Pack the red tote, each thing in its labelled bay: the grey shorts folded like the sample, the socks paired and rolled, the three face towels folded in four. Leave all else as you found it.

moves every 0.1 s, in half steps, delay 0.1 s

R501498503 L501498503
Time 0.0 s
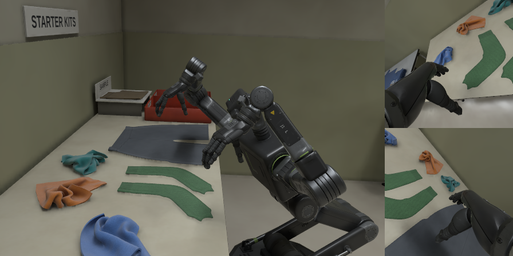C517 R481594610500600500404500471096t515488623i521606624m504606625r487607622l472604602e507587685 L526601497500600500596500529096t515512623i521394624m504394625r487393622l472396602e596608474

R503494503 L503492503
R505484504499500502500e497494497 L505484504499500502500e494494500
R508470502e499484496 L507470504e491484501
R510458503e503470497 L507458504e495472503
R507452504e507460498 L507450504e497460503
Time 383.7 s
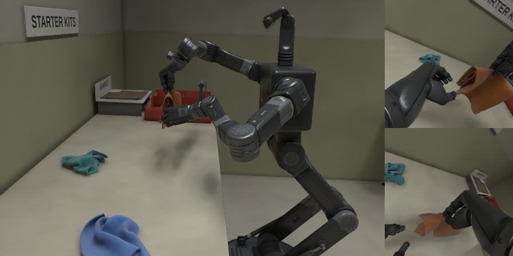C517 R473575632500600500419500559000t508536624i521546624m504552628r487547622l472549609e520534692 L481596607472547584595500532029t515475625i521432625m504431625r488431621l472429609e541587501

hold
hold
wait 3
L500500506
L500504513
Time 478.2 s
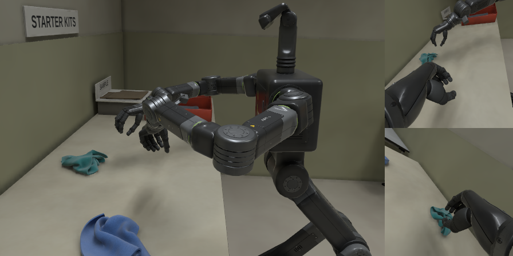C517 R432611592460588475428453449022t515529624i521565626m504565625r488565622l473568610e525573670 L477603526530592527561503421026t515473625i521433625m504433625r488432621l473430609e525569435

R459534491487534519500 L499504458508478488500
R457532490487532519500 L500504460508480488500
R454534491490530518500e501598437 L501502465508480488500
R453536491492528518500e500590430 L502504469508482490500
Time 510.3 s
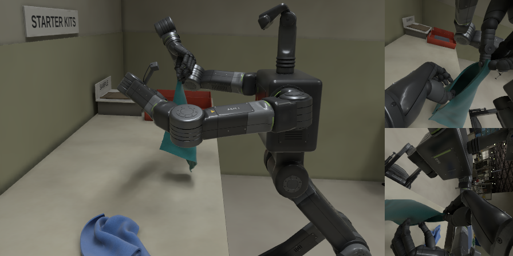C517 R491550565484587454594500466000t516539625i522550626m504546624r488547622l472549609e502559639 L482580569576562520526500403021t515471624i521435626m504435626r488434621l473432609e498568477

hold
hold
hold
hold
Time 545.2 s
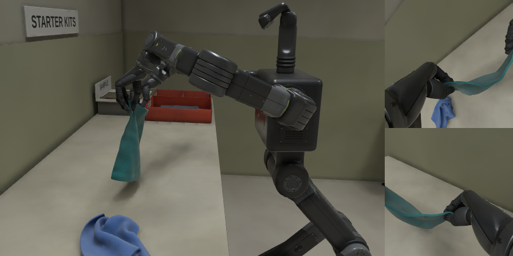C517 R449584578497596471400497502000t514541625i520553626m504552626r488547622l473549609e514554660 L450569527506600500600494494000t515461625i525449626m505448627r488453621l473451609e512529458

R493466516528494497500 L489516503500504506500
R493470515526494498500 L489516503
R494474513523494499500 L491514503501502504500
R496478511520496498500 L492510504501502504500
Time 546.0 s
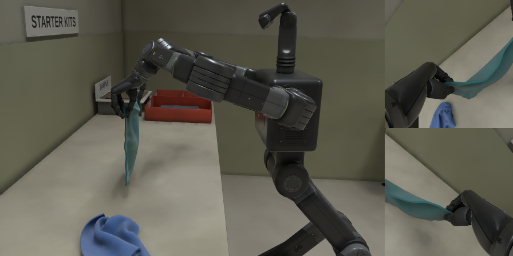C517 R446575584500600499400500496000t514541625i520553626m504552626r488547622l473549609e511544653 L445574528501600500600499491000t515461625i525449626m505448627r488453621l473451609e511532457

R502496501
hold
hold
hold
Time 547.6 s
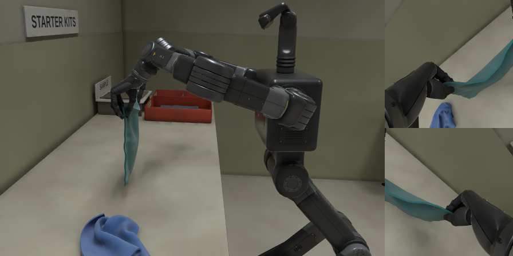C517 R446575584500600500400500495000t514541625i521553626m504552626r488547622l473549609e511543652 L445575528500600500600500491000t515461625i525449626m505448627r488453621l473451609e511532457

hold
hold
hold
hold
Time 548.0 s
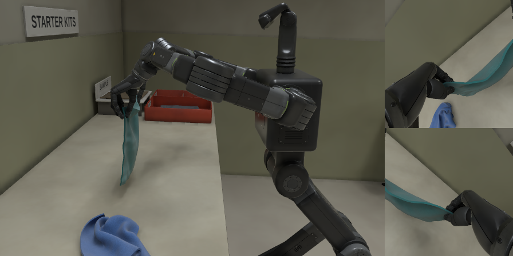C517 R446575584500600500400500495000t514541625i521553626m504552626r488547622l473549609e511543652 L445575528500600500600500491000t515461625i525449626m505448627r488453621l473451609e511532457

hold
hold
hold
hold
R498498499 L498498499
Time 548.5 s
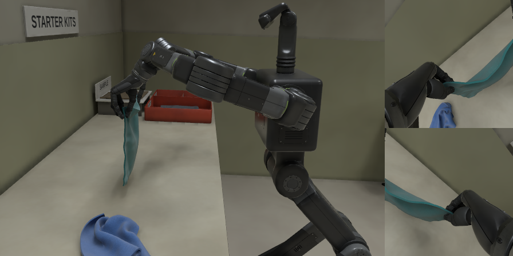C517 R446575584500600500400500495000t514541625i521553626m504552626r488547622l473549609e511543652 L445575528500600500600500491000t515461625i525449626m505448627r488453621l473451609e511532458

R493498502 L494498500
R487498502 L487498500
R484498503e498492493 L484498499
R480498502e495494490 L480498498
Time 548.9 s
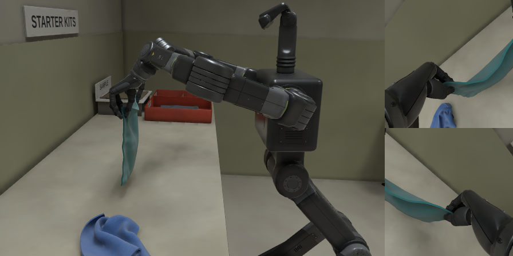C517 R445575584500600500400500495000t514541625i521553626m504552626r488547622l473549609e510544652 L444575528500600499600500491000t515461625i525449626m505448627r488453621l473451609e510533458

R478496503 L477498499
R472496503500500500500 L473500500
R467500504 L467502498
R463502505 L464506495
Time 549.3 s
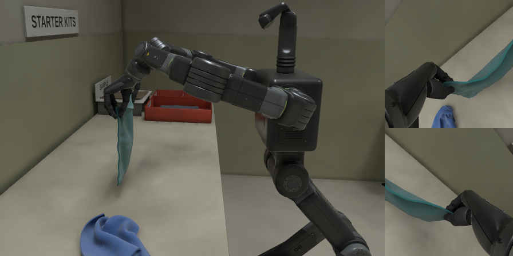C517 R440574585500600500400500495000t514541625i521553626m504552626r488547622l473549609e509543650 L439575527500600500600500491000t515461625i525449626m505448627r488453621l473451609e509533460

R464504507 L464510495
R485514506 L482520496
R510524503 L505526497e499508496
R530530499 L528532499e508506482
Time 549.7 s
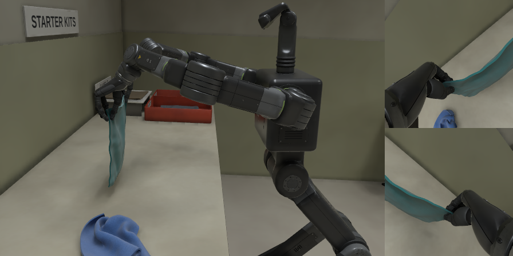C517 R433576586500600500400501495000t514541625i521553626m504552626r488547622l473549609e507544647 L432577526500600500600500491000t515461625i525449626m505448627r488453621l473451609e507536463

R539528498 L538530500
R542528499 L542528499
R544528500e513506523 L543528497
R544526500 L545526498
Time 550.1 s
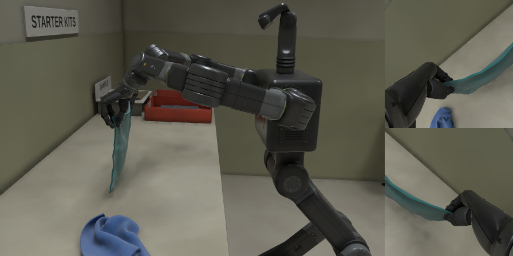C517 R440582586500600500400500495000t514541625i521553626m504552626r488547622l473549609e509547651 L438583526500600500600500491000t515461625i525449626m505448627r488453621l473451609e508537459

R545524498 L547524498
R545526498 L547524498
R545526498 L545526498
R544526500 L542528499
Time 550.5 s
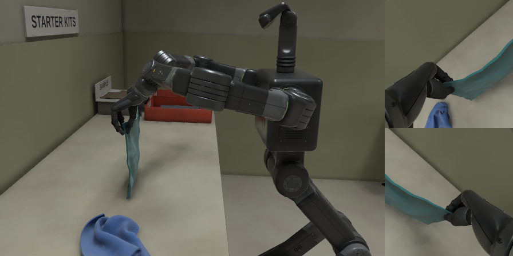C517 R448587585500600500400500495000t514541625i521553626m504552626r488547622l473549609e512549655 L446589526500600500600500491000t515461625i525449626m505448627r488453621l473451609e511538455

R542528499 L542528499
R542528499 L542528499
R542530499 L542530499e509504484
R542530499e508512513 L543530497
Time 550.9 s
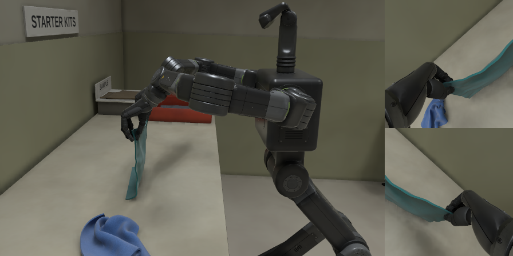C517 R455593585500600500400500495000t514541625i521553626m504552626r488547622l473549609e514551659 L454594526500600500600500491000t515461625i525449626m505448627r488453621l473451609e512541451

R540530498e508512513 L540530498
R538528500e509508511 L540530498
R539532498 L539532498
R539534498 L539534498
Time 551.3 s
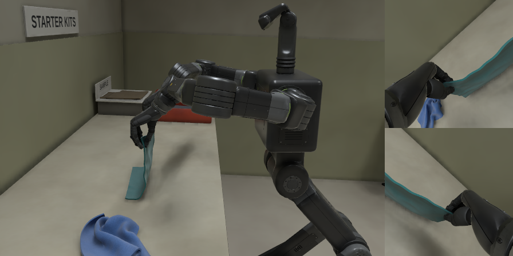C517 R463599585500600500400500495000t514541625i521553626m504552626r488547622l473549609e515554661 L461600526500600500600500491000t515461625i525449626m505448627r488453621l473451609e513542449

R539534498 L539534498
R538532500 L538534500
R538532500 L538532500
R536532499 L536530499
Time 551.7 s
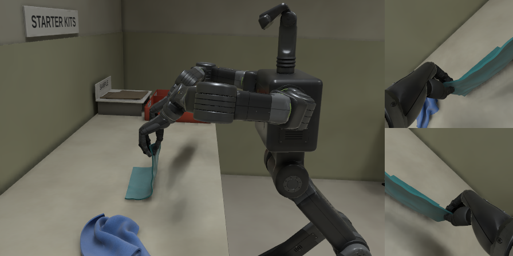C517 R470605585500600500400500495000t514541625i521553626m504552626r488547622l473549609e516557663 L469607525500600500600500491000t515461625i525449626m505448627r488453621l473451609e514545448

R534530498 L536530499
R532528498 L532528498
R530524499 L530524499
R527520500 L528520499
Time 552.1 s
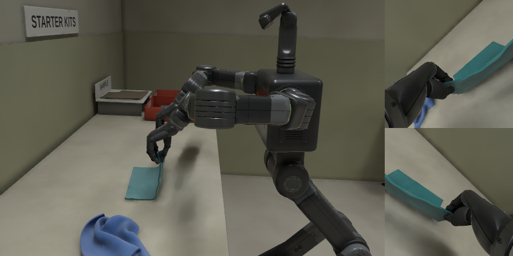C517 R476612585500600500400500495000t514541625i521553626m504552626r488547622l473549609e517560664 L475613525500600500600500491000t515461625i525449626m505448627r488453621l473451609e514548447

R525518500 L525518500
R521514500 L521516500
R517512499e500500500 L517514499
R513510498 L515510501
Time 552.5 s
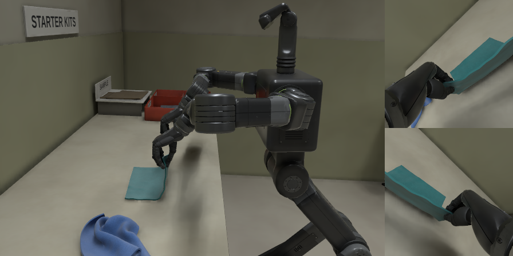C517 R480616585500600500400500495000t514541625i521553626m504552626r488547622l473549609e518563664 L479617525500600500600500491000t515461625i525449626m505448627r488453621l473451609e514551446

R511508499 L511506499
L508502501
L504500499
hold
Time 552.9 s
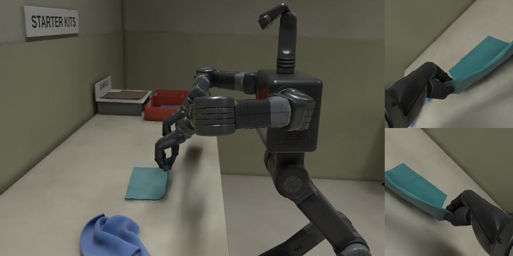C517 R482617585500600500400500495000t514541625i521553626m504552626r488547622l473549609e518563665 L481619525500600500600500491000t515461625i525449626m505448627r488453621l473451609e514552446

R503498499
hold
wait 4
R498498499501500498500 L498498499e499492502
R492500499499498496500 L492500499501498498500
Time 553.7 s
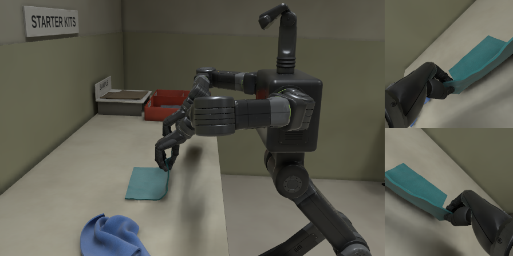C517 R482618585500600500400500495000t514541625i521553626m504552626r488547622l473549609e518563664 L481619525500600500600500491000t515461625i525449626m505448627r488453621l473451609e514552446

R483500501499498496500 L485500499500496494500
R477502501500496494500 L481502500501494492500
R472504501501496492500 L475504500499492491500
R466506500501494490500 L470506501499490489500
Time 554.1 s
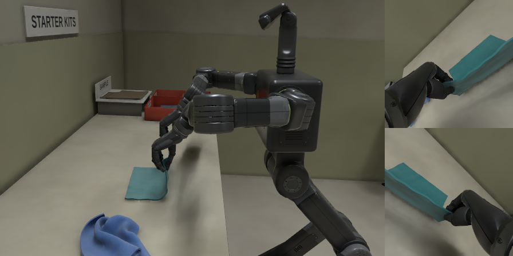C517 R479618585504600500400504493000t514541625i521553626m504552626r488547622l473549609e518563664 L478620525504600500600496494000t515461625i525449626m505448627r488453621l473451609e513551447

R462510500502496488500 L465510499500492487500
R458512499500496487500 L463512498500494487500
R458516499501498485500 L463516498500496487500
R458518499501498485500 L465518499500498487500
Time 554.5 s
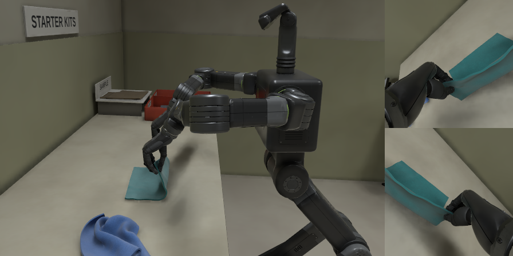C517 R472620584512599501401512491000t514541625i521553626m504552626r488547622l473549609e516563662 L471622525512599500599488499000t515461625i525449626m505448627r488453621l473451609e511552450

R460522500502500486500 L465520499500498487500
R460522500502500488500e481502475 L465520499498500487500e487504521
R460524500502500488500 L466522500500500487500e487506521
R462524500500500487500 L468524500500500487500
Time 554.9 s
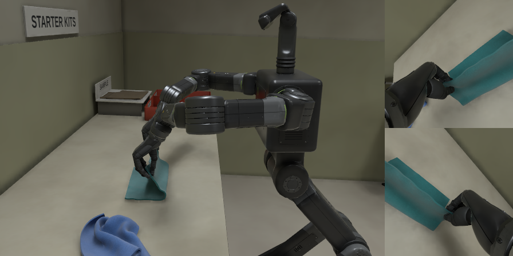C517 R464625584522598503403522490000t514541625i521553626m504552626r488547622l473549609e512564658 L465626525522598499598478499000t515461625i525449626m505448627r488453621l473451609e509554453

R464528501500500487500 L469528498500500487500
R466530502502500488500 L471528499500500487500
R466532500502500488500 L471530499500500487500
R466532500502500488500 L473528500500500487500
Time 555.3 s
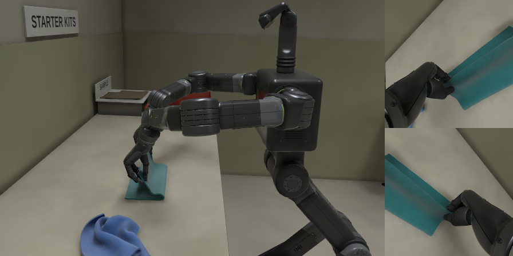C517 R457631585530595503405531491000t514541625i521553626m504551626r488547622l473549609e509566652 L459632525530595500595470500000t515461625i525449626m505448627r488453621l473451609e506556457

R468532500501500490500 L475530500499500489500
R471532499501500490500 L475530500499500489500
R475530500501500492500 L477528499501500492500
R477528501501500492500 L480526498500500494500
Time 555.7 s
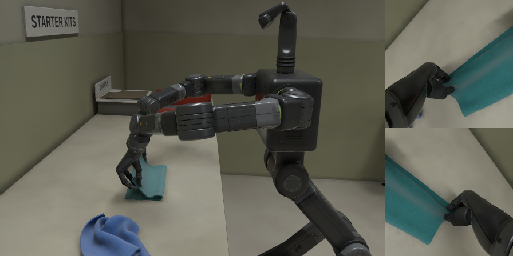C517 R451637584538592504408538491000t514541625i521553626m504551626r488547622l473549609e506569646 L454638525538593499593462499000t515461625i525449626m505448627r488453621l473451609e503560462

R481524500 L484522499499500496500
R484520499501500496500 L487518500499500496500
R487514500 L492512499
R491512501501500498500 L496510499501500498500
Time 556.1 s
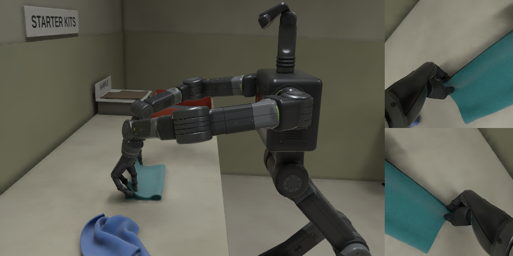C517 R447642584541591505410542491000t514541625i521553626m504551626r488547622l473549609e504572641 L451642524541591499591459499000t515461625i525449626m505448627r488453621l473451609e502564465

L498506499
hold
hold
L502496501
hold
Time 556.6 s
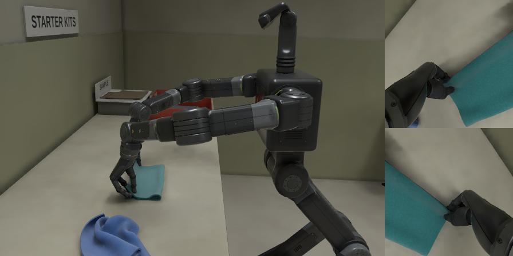C517 R446643584542591505410542491000t514541625i521553626m504551626r488547622l473549609e504573639 L450643524542591500591458499000t515461625i525449626m505448627r488453621l473451609e501565466

hold
R504496499t502516493i500491496m500498498r499505501l498505501 Lt502484494i496508497m500503497r499494501l498495501
R506496500t501496499i501512501m500511500r499514502l496516502 L506496500t501503499i498493501m499489500r499486502l497485502
R508494501t501478500i500520500m500523501r499529500l498526500 L508494501t500521500i498479501m499479499r499472500l499473500
R508494502t501473500i499523499m501520500r500523500l502524499 L509494499t501525500i499474499m500474500r500476500
R508494501m501513499r501513499l503515498 L506494500i498480499m500484499r501487499
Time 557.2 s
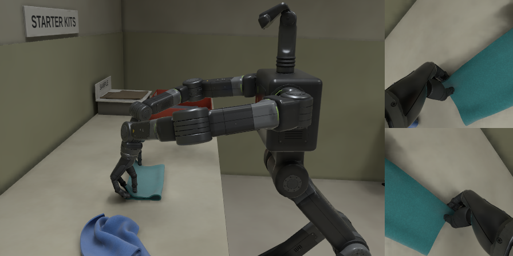C517 R447643584542591505410542491012t515536624i521563627m504562626r487562623l469565611e504573640 L451643524542591500591458499011t515466624i522442627m504438626r487438623l470436611e502565466

R506494500t500491499i500507499m500508499r501507499l502507499 L506494500t500508500r501493499l502492499
R500494500t500498500m500505500 L502494501t500502500m500498499
R496494501 L496494499i500498500e496492507
R492494499 L492494499l500499500
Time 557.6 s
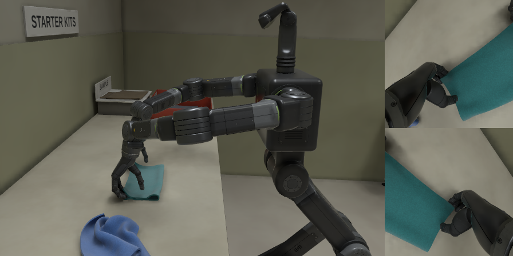C517 R447642585542591505410542491048t515515624i521578625m504578625r488578622l473581609e504573641 L451642524542591499591458499048t515485625i521422626m504422625r488422622l473420609e502564465

R490492499 L489492501
R488490498 L487490502m500501500
R486488498 L485488501
R486486498 L485486499i500501500
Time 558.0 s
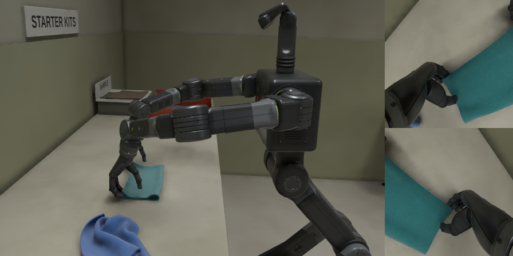C517 R445641584542591505410542491048t515515624i521578625m504578625r488579622l473581609e503573639 L449641524542591499591458499049t515485625i521421626m504421625r488421621l473419609e501563467

R484484497 L485484499
R486480498500500500500 L485478499
R485474499e492484487 L487474500
R487466500 L489468501
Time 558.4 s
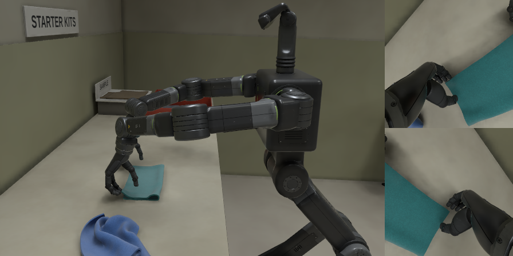C517 R442639584542591505410542491048t515515625i521578625m504578625r488579622l473581609e502572636 L446639524542591500591458499048t515485625i521422626m504422625r488421621l473419609e500562468

R490464499 L489464501
R494470498 L494472500
L498484499
hold
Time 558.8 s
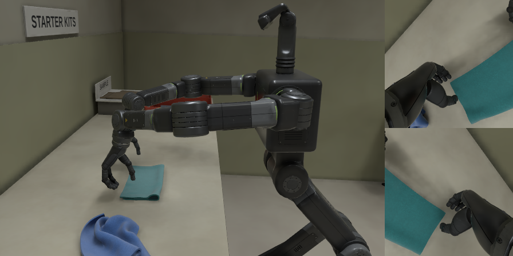C517 R440634584542591505410542491048t515515625i521578625m504578625r488579622l473581609e501568635 L444634524542591500591458499048t515485625i521422626m504422625r488421621l473419609e500560469

hold
hold
R502496501499498502500 L504496501500502500500
R502492501499494504500 L506492502501506503500
R500488500498488506500 L508488501501512504500
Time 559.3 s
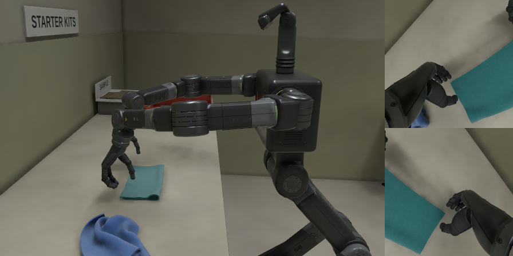C517 R439633584542591505410542490048t515515625i521578625m504578625r488579622l473581609e501568635 L444633524542591499591458499048t515485625i521422626m504422625r488421621l473419609e500560469

R500484500498484506500 L508484501502514507500
R501482498498482508500 L511480499501518509500
R501480498497478510500 L513478500503522511500
R503476499496474511500 L516476501504526514500e514484471
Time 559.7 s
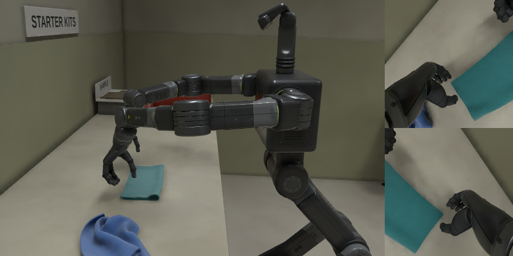C517 R439630584537593508410538480048t515515625i521578625m504578625r488579622l473581609e502567637 L445630524537593496592463489048t515485625i521422626m504422625r488421621l473419609e501559466

R502474501496470513500 L518474502504528514500
R503474499493468515500 L521476500503532516500
R503480499493466515500 L523480499503534516500
R503486499493466515500 L523486499505534516500
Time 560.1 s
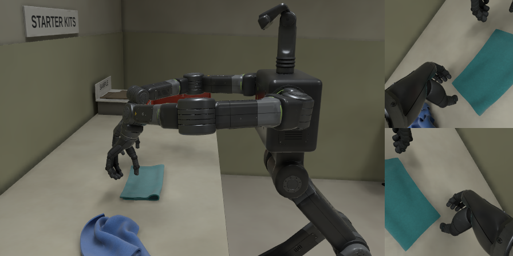C517 R439626583527596511412529461048t515515625i521578625m504578625r488579622l473581609e504567642 L448626524527596492591472470048t515485625i521422626m504422625r488421621l473419609e504556460

R504488499495466515500 L523488501506534513500
R505492497494466511500e511504518 L525494502507536511500
R505496497491464508500e506504513 L525496502508536507500
R506498496491462503500 L527500502507536504500
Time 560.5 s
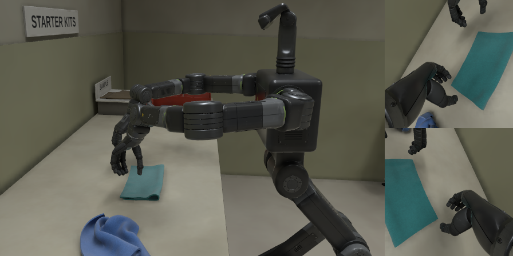C517 R439624583516598512421520441048t515515625i521578625m504578625r488579622l473581609e506567646 L451624525516598491584481449048t515485625i521422626m504422625r488421621l473419609e508557454

R508500496491462503500 L528500505507536504500
R509498492492464504500 L529498509507538504500
R509498492492464506500 L529498509509538505500
R512498489492464506500 L530498510509538505500e511508485
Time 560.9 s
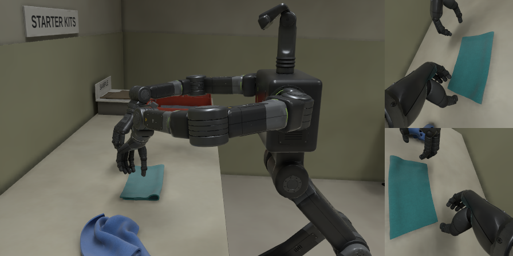C517 R439624582511599510438515423048t515515625i521578625m504578625r488579622l473581609e507569647 L456625526511599492569487429048t515485625i521422626m504422625r488421621l473419609e511559449

R512500489491462503500 L532500511509536505500
R513498485491462503500 L532498512507536504500
R515500486492462504500 L533500515508536502500
R516498484492464506500 L535500516507538504500
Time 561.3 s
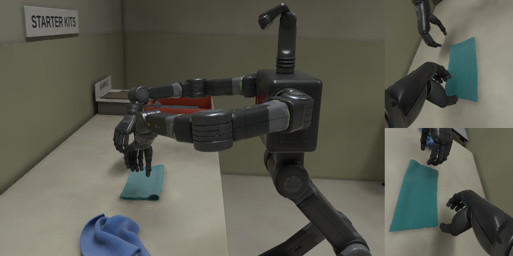C517 R441625579506600506459508409048t515515625i521578625m504578625r488579622l473581609e507573647 L461625528506600495550493414048t515485625i521422626m504422625r488421621l473419609e513561446

R516500484492464504500 L535500516507538504500
R516500482492464504500 L535500516507536504500
R516500482492466504500 L534500517508534502500
R516500484492470504500 L530500516508530502500
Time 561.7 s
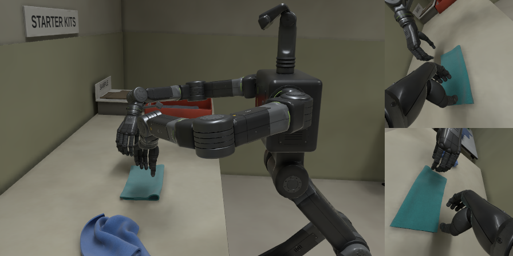C517 R444625576502600502481502402048t515515625i521578625m504578625r488579622l473581609e507576645 L467625531502600499528498404048t515485625i521422626m504422625r488421621l473419609e514564445

R515502486493474502500 L529500516505526504500
R514500488495478503500e495502488 L525500512505522504500
R512500489496480501500e495498488 L522500511503520503500
R511498493497484501500 L516500507504516501500
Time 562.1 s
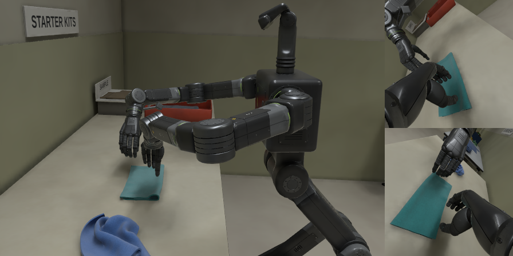C517 R446626573500600498498498400048t515515625i521578625m504578625r488579622l473581609e506578643 L472626534500600502512502401048t515485625i521422626m504422625r488421621l473419609e515567445

R508500494497490501500 L513500506502512501500
R505498497
R503498499500498500500
hold
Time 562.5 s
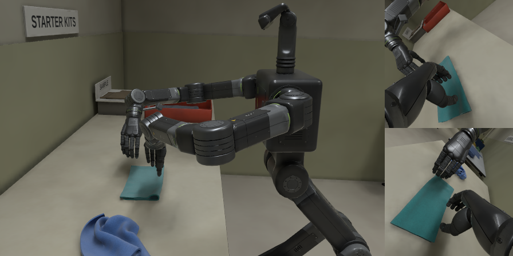C517 R447626572500600497504497400048t515515625i521578625m504578625r488579622l473581609e506578642 L474626535500600503505503400048t515485625i521422626m504422625r488421621l473419609e515568445

hold
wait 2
R502500494 L502502507
R502506486 L500506513
R501512477500502500500 L500514521502502501500e486502518
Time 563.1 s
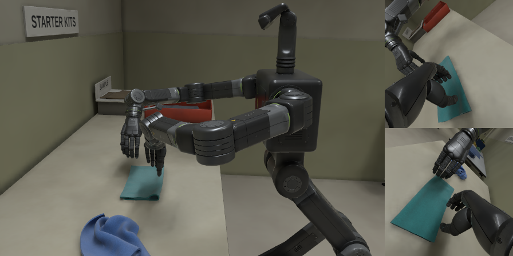C517 R447626572500600497505497400048t515515625i521578625m504578625r488579622l473581609e505578641 L474626535500600503505503400048t515485625i521422626m504422625r488421621l473419609e514568445

R501518471500504500500 L498520527502504501500e485506520
R502524463 L498526533502506501500
R501530458499506502500 L496532537
R502538454 L495538541500504500500
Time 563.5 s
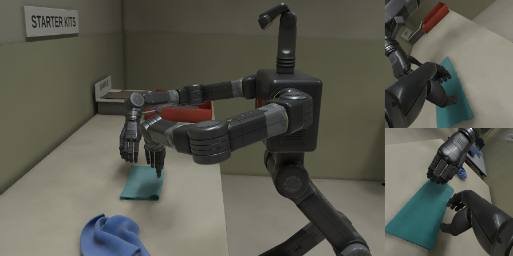C517 R447629567500600497503497400048t515515625i521578625m504578625r488579622l473581609e504579638 L473630540500600504503504400048t515485625i521422626m504422625r488421621l473419609e512569449

R502540456502506501500 L493542540500504500500
R503544459 L494542538502504501500
R504544463 L493540534
R502542473 L496538526
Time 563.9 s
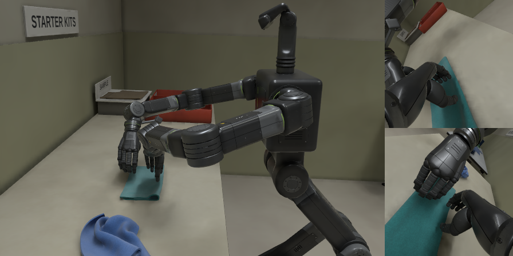C517 R447637558500600498500498400048t515515625i521578625m504578625r488579622l473581609e503583632 L472638547500600505500505400048t515485625i521422626m504422625r488421621l473419609e508575456

R504536480 L496534518499500502500
R503528490 L501528511
R504520495 L502520507
R502510501
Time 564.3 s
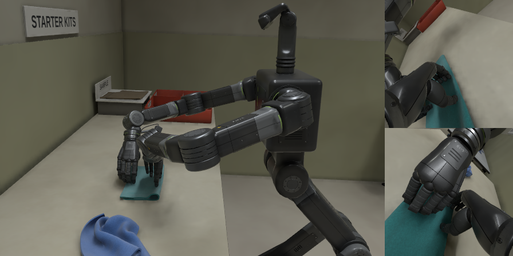C517 R447645554500600498500498400048t515515625i521578625m504578625r488579622l473581609e503587627 L470645551500600505500505400048t515485625i521422626m504422625r488421621l473419609e506579460

Lm500499500
Lt501498499i500499499
Rt500501500
L503506499t501497500i501499500
Rt500506500i500495500m500495500r500495500l500496500 L502506501498500499500t500494500i500504500m500504500r500505500l500504500
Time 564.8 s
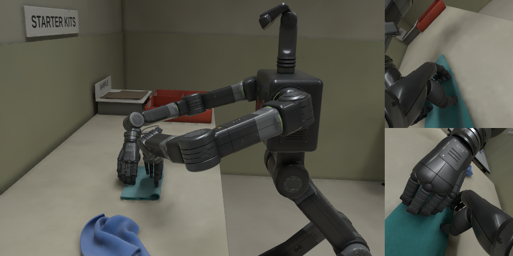C517 R447645554500600498500498400048t515515624i521578625m504578625r488579622l473581609e503588627 L471645551499600505500505400049t515486624i521422625m504422625r488421621l473419609e506579461

L502506501496500499500
Ri500495500r500495500l500496500 L502506501494500498500i500505500m500504500r500505500l500504500
Rt500505500i500495500m500496500r500495500l500496500 Lt501496500i500504500m500504500r500505500l500504500
Ri500495500m500496500r500495500l500496500 Lt501496500i500504500m500504500r500505500l500504500
